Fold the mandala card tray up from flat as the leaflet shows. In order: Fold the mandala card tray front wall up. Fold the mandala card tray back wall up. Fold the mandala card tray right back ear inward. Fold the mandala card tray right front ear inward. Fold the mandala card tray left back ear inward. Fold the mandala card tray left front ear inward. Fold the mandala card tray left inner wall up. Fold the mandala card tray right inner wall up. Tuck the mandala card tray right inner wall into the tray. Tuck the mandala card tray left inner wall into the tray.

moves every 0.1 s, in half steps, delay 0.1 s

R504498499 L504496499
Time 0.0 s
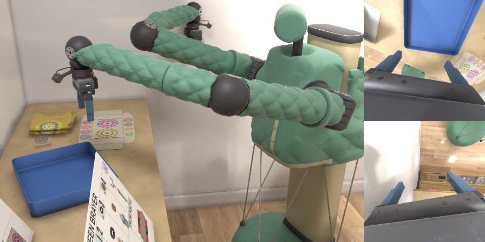C524 R514644779500600500543500410110e466593665 L420640573500600500457500590110e534601519

R502490499 L504490499
R502476499e500496485 L502476499e488492510
R504460499e498478486 L502460499e488474510
R504452501e498468486 L504452501e488464510
R504456501e498472486 L506456500e488468510
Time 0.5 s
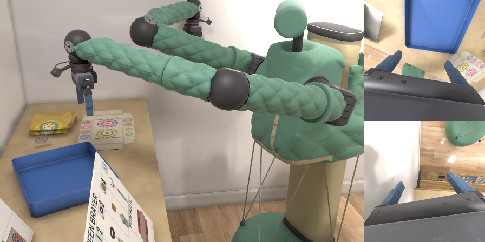C524 R514639779500600500543500410110e466588665 L419634573500600500457500590110e534596520

R502464499e498480484 L504464499e488476510
R502480499e498496484 L501480498e488492510
hold
hold
hold
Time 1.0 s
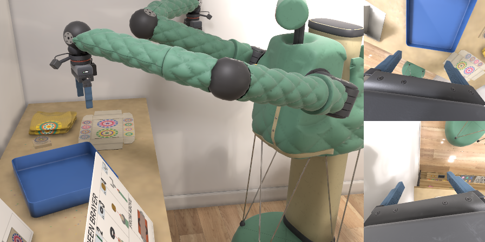C524 R514633779501600500543500410110e466581665 L420628573500600500457500590110e533589519

hold
hold
R504496499 B502500500
B507500500
B513500500
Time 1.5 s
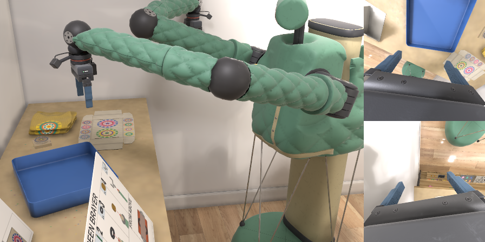C524 R514633779500600500543500410110e465581665 L419628573500600500457500590110e532589519

B518501500
B522501500
B525501500
B528501500
B529501499
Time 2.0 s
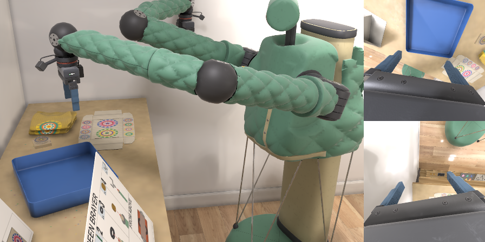C524 R503633773500600500543500410110e457581660 L409628568500600500457500590110e524589515

B529501499
B527501500
B524500500
B520500500
B516501500
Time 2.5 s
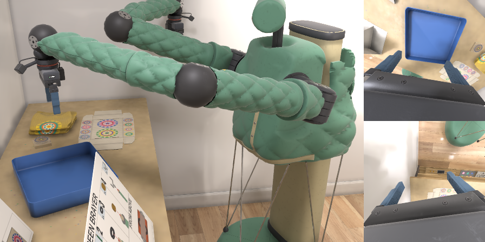C524 R491633767501600500543500410110e444581655 L396628562500600500457500590110e511589508

B510501500
hold
hold
hold
hold
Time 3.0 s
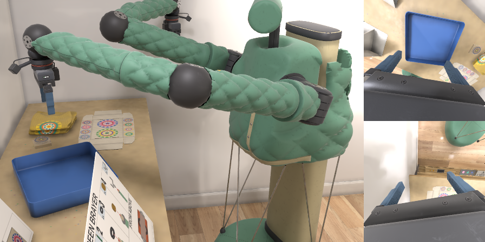C524 R488633766500600500543500410110e440581653 L393628560500600500457500590110e507589506

hold
hold
hold
hold
hold
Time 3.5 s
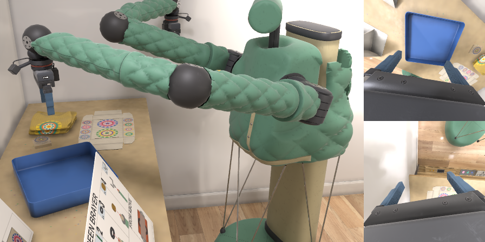C524 R488633765500600500543500410110e440581652 L393628560500600500457500590110e507589506

R502500499500498500500 L504498499
R498508499498496501500e503508480
R495518495498492499500e509500479
R490528495495488497500e514488475
R485538492495482497500e519480472
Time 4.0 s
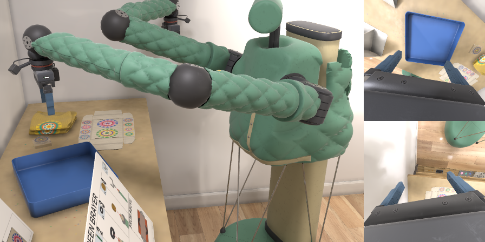C524 R487636765501600498546498411110e441579652 L393628560500600500457500590110e507589506

R480548487495478497500e525474470
R474554480495474497500e530470466
R468558474494470500500e534462467
R463562465494468500500e540456466
R458564454494464500500e546452466
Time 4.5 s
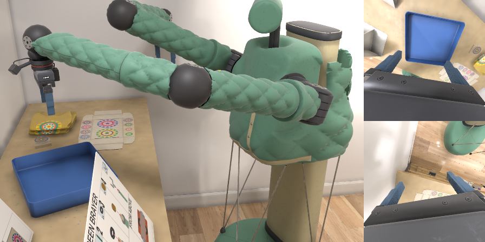C524 R479651760505600493566492425110e448569647 L393628560500600500457500590110e507589506

R452562443496460501500e552452462
R451556437497460503500e552450464
R451552429497458503500e555450468
R451548423499458504500e558452469
R452540418500458506500e558454469
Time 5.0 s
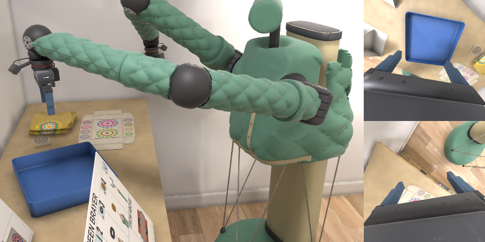C524 R465669744507599491589490456110e462553641 L393628560500600500457500590110e507589506

R455530415500460506500e557458473
R460524418500462508500e555464476
R463518421502466508500e552468477
R470512430502470508500e543476482
R476508436502474508500e537480483
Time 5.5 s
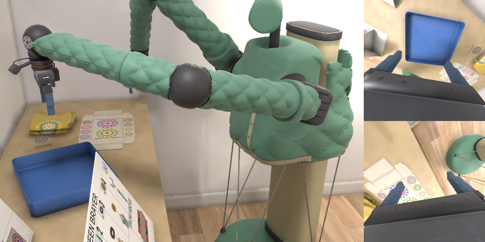C524 R453677722504600495599495489110e479540635 L393628560500600500457500590110e507589506

R483506447502478506500e529486485
R487500460499484504500e520492488
R493498475499490504500e510500491
R499498488e502504491
R501498496500498500500e494508493
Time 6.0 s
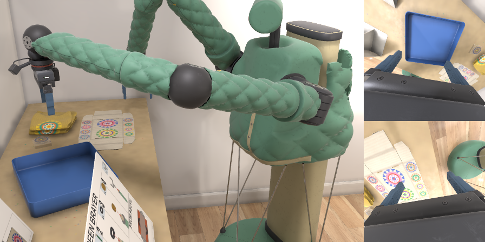C524 R449678710500600497600500506110e488534633 L393628560500600500457500590110e507589506

R502498499e490512493
hold
hold
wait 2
R504494501
hold
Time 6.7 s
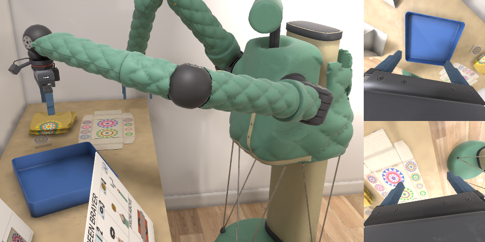C524 R449679710501600496600499506110e488534633 L393628560500600500457500590110e507589506

hold
hold
R501500498500500500493 L508506527500502500500
R503500497500500500485 L515516558500504500495
R503502497 L520526584500506500500
R501502498501500502488 L522530591500508500491
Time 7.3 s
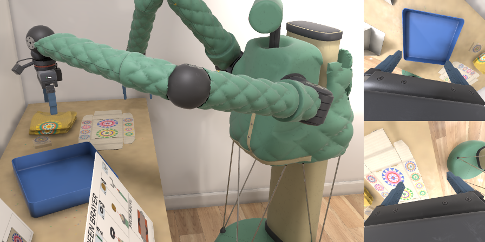C524 R449679710501600497600499506098e488534633 L394630566500600500459500591110e506590507

R501502498 L524534599500508500500
R501502498500500500489 L523538602500508500497
R503504497 L522538600500508500500e468520540
R503504495500500500489 L524538597502508499497e470518540
R503504495 L525538595502508501500
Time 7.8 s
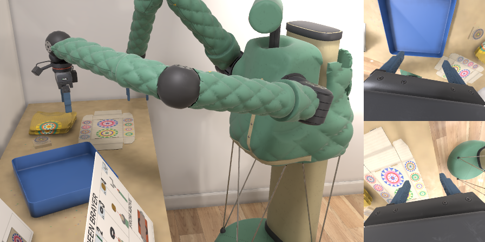C524 R449680709501600497600499506075e487534632 L400641592500600499465501594098e499593515

R503504495500500500489 L523540595501508502497
R503504495 L523542593500506500500
R501502496501500502489 L522544598502506499497
R501502496 L523544593502508499500
R502504493500500500489 L523544593500508500497
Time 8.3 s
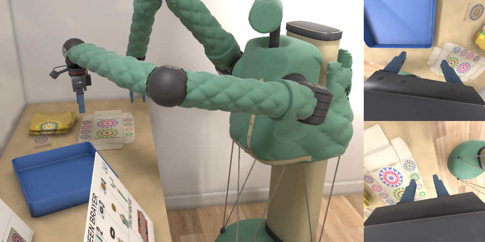C524 R449682708501600497600500506042e487535632 L406653619500600500472500596089e492597527

R502504493 L523546593501508502500e468524561
R503504495500500500489 L523548593501508502497
R503502495 L522548591500508500500
R503502495500500500491 L522550591500506500497
R501502496 L521550590502506501500
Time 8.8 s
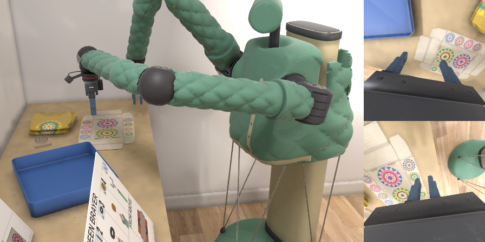C524 R449684707501600497600500506020e486536631 L411666645500600499479501598083e484602542

R503502495500500500497 L521552590502508501497
R503502497 L520552586500506500500
R503502497501500502494 L522550583500506500500
R501502498 L518542570501506502500
L512528549501504502500
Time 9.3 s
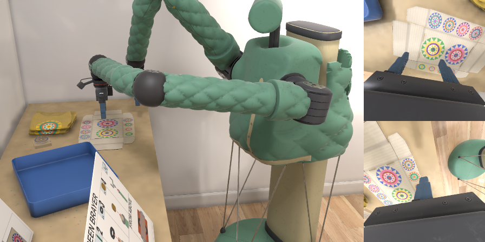C524 R448685706500600497600500506000e486537631 L416681669500600500485500599077e478611560

R503498497 L510514526
hold
hold
hold
hold
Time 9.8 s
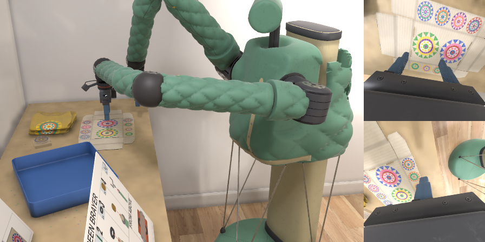C524 R448686705500600497600500506000e486537631 L418686675500600500487500599077e477613565

hold
L502494499
L504494499
hold
hold
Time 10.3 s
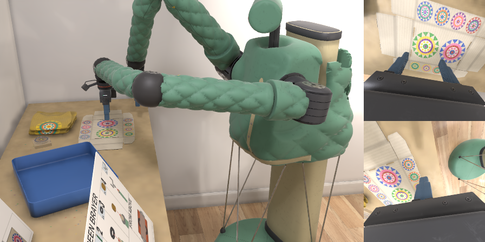C524 R448686706500600497600500506000e486537631 L418685675500600500487500599077e477613565

hold
R499510498 L498516499
R498524499 L495540495
R496532499498500499500e457522518 L495562495
R496534499e457522523 L495570497
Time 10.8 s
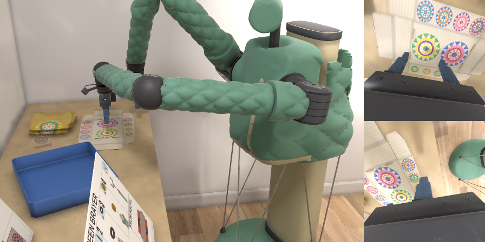C524 R448690706500600497600500506000e483538632 L417692675500600500487500599077e477616565

R500538500e455526519 L500564500
R502540499e454530515 L502548499500500500500
R501536498e456528515 L504532499
R501532498 L504522499
R502526499 L502510499
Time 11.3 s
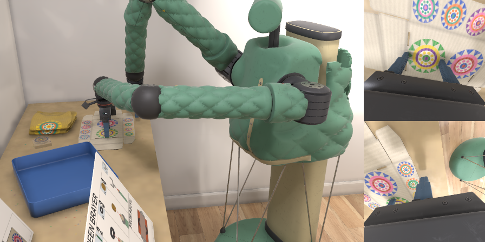C524 R447701705501600496600499506000e474542638 L416706675500600500487500599077e476624567

R502522499 L502506499
R502510499
R502502499
hold
hold
R502506499 L502508499
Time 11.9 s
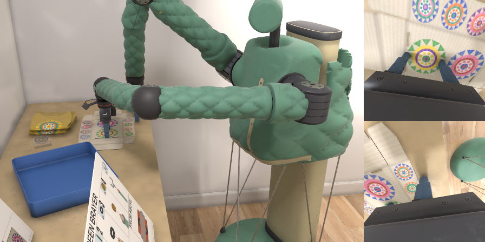C524 R447705705501600496600499506000e469545641 L416707675500600500487500599077e476625567

R500514500 L502510499
R498510501
R496504499
R491500498
R487500498
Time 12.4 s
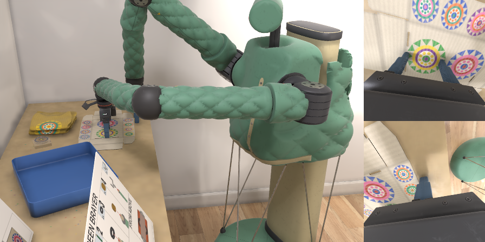C524 R447707705501600496600499506000e467547641 L416707675500600500487500599077e476625567

R491502496
R500500500500500500510 L502498499
R502498499500500500505
hold
hold
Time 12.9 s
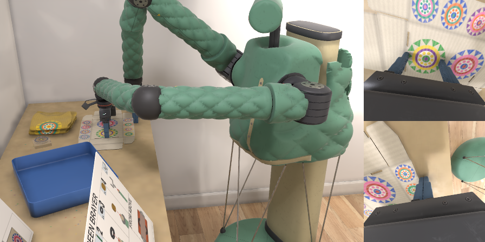C524 R445707705502600496600499506000e467547640 L416707675500600500487500599077e476625567

R502498499
hold
L504504499
R502500499 L504510499
R500500500 L504512499
R498500499501500502500
R498502499
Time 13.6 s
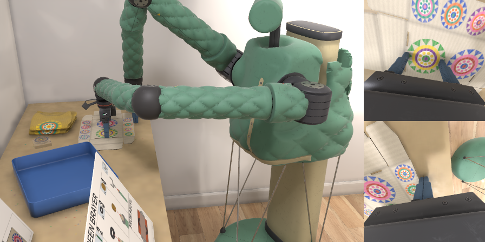C524 R445707705501600496600499506000e467547640 L416707675500600500487500599077e476625567

R498502499
R498502499
hold
R498502499501498502500
hold
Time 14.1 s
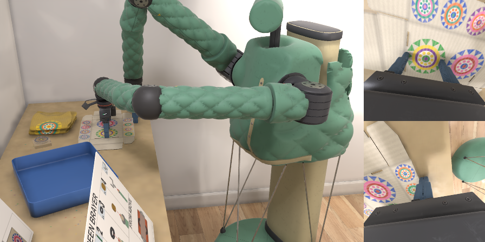C524 R445707705501600497600499506000e467547640 L416707675500600500487500599077e476625567

R498502499
R498502499498500501500
R498498499488500501500e480510518
R498494499473500501500e469510538
R496492499468492505500
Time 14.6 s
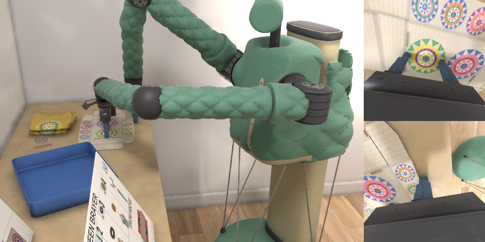C524 R445707705501600491600500507000e466547641 L416707675500600500487500599077e476625567

R496490499470484511500e475486586
R494484500477488521500e489474586
R491476498484494530500e502464587
R486468496487500529500e512464571
R480464495489502520500e514472548
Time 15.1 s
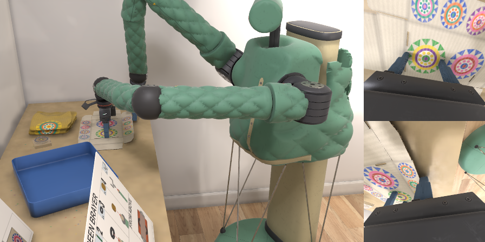C524 R443703705485594468597520514000e465538666 L416707675500600500486500599077e476625567

R471464494491500511500
R462468492493500504500
R456480492496500495500
R454494492501502487500
R456504492503502480500
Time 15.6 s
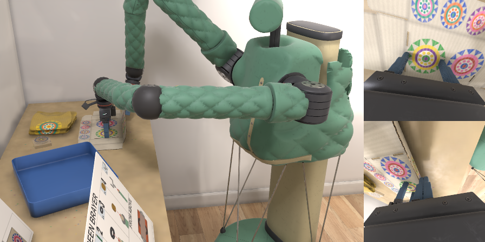C524 R434697704484592463597521513000e468535668 L416707675500600500486500599077e476625567

R460508493504502478500
R469510494504500478500
R480510497502498479500
R489508499502498485500
hold
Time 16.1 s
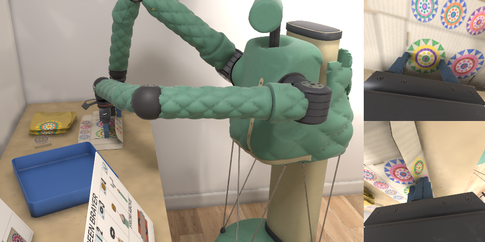C524 R426699702503594466599501513000e462545657 L416707675500600500486500599077e476625567

hold
hold
hold
R500472500
R493450498
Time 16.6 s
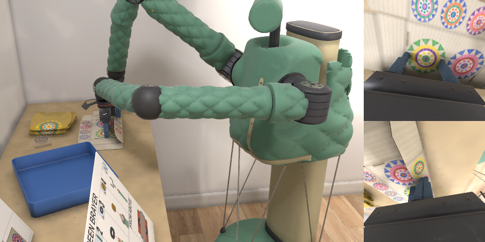C524 R426699702504594466599500513000e461546655 L416707675500600500486500599077e476625567

R461458495501496502500e504500486
R429482491501494502500e481524493
R410504490502494501500e463542496
R407514489503492503500e454568471
R407516487505494505500e454586447
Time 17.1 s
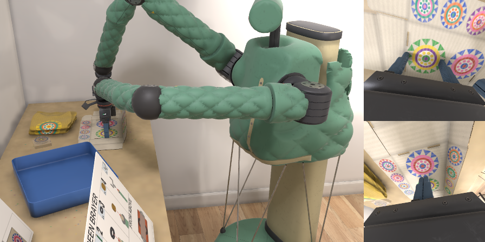C524 R409694701505594467598501517000e462547652 L416707675500600500486500599077e476625567

R406518483512496505500
R410522482523496506500
R412528484531498506500
R422526483535500507500
R437522485529500506500
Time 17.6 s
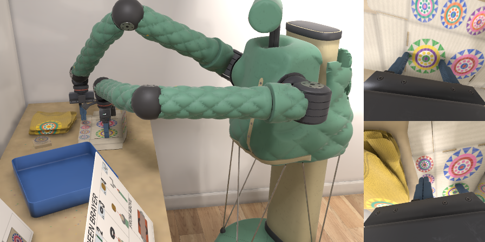C524 R384701697503599485598500521000e455567636 L416707675500600500486500599077e476625567

R464524491518500505500
R494526500
R507522502
R509514502e486518508
R508504500
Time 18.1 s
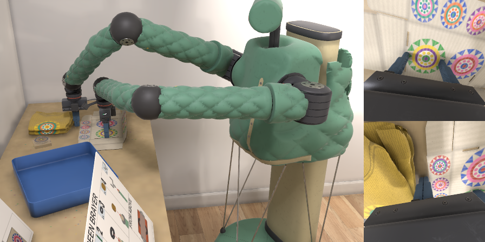C524 R378707696500600496598500521000e453578627 L416707675500600500486500599077e476625567

R510502499
R510502499
R513502501
R513502501
R513502501
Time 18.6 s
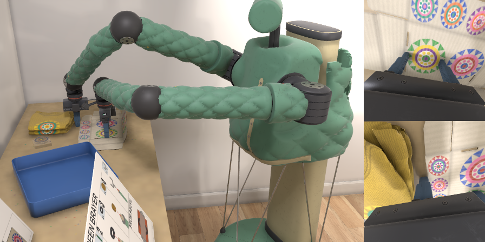C524 R379707696499600497598501522000e454577627 L416707675500600500486500599077e476625567

hold
hold
R511498501486500494500
R508492500472502489500
R507490502470510484500e462516555
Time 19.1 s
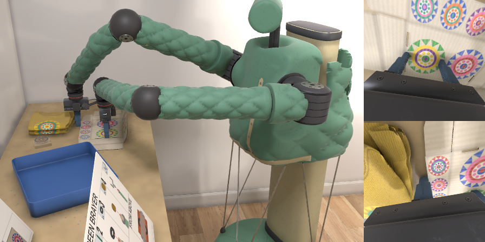C524 R379707696501599490598501521000e453575630 L416707675500600500487500599077e476625567

R509490502476516480500e464542527
R510484499486512473500
R512476499493504467500
R519468501496500470500
R528462502495500481500
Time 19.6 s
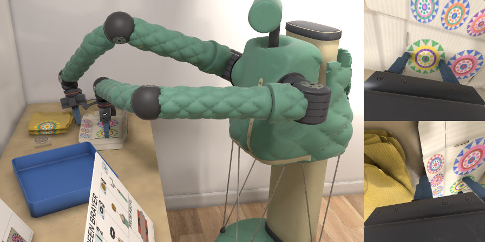C524 R381703696524593473597480514000e446579639 L416707675500600500487500599077e476625567

R537462504495500489500
R543470506495500495500
R550484507495500505500
R552496508496498514500
R548502507497498520500
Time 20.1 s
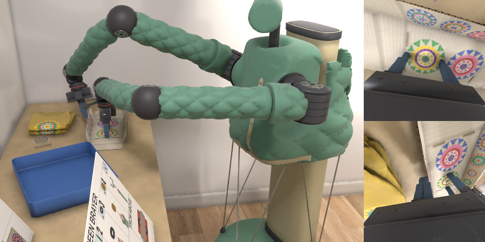C524 R390697697524592469597480515000e449574639 L416707675500600500487500599077e476625567

R541508505498500521500e511476509
R534510503496502524500e507476517
R526510503496502522500
hold
R508500500
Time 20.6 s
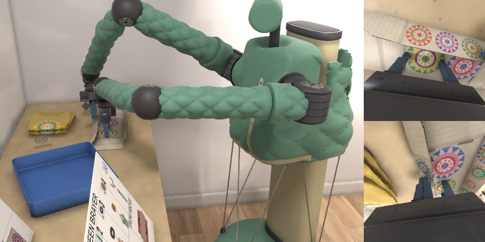C524 R398700699505594466599500515000e454564641 L416707675500600500487500599077e476625567

R504496499500500500500
hold
R498496499
R471494502500502500500
R445492510
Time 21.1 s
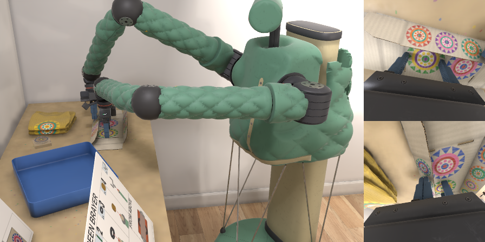C524 R398699699505594466599500514000e454564641 L416707675500600500487500599077e476625567

R436498537500502500500
R445504568
R464512591e449538577
R487512599501502502500
R531496579
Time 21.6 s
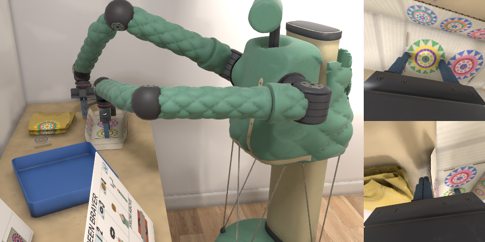C524 R384701715505594466599500513000e445570653 L416707675500600500487500599077e476625567

R569474538
R584470487
R577482443e530476454
R545504416e522496446
R512522411
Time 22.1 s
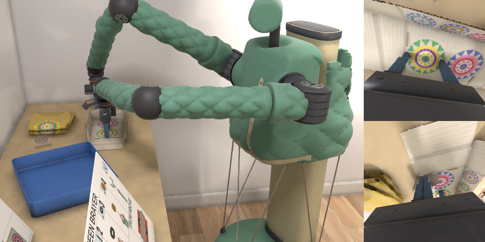C524 R400698714503594466599501512000e449563653 L416707675500600500487500599077e476625567

R487526431
R478514459
R496488495
R519460524
R540438545
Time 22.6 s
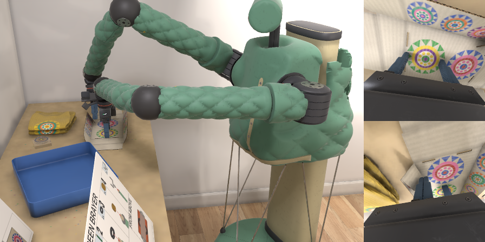C524 R400699705504594466599500513000e452563645 L416707675500600500487500599077e476625567

R550432552
R567452554e510470528
R581476552e504478534
R588496548e497488532
R592502546e493492533
